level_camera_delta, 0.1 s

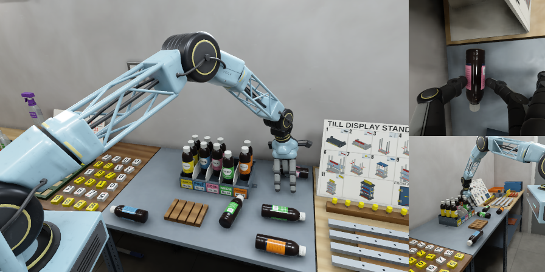R 330 670 932, 29 94 17, -38 27 -89, 38, tips 0 -33 176, 30 124 157, 0 28 178, -30 125 157. Base. Camera 717, -3 47 88, 100 6 0

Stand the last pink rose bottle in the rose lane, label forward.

R494503481499500501496t500504500i500499500m500500500 B500500500
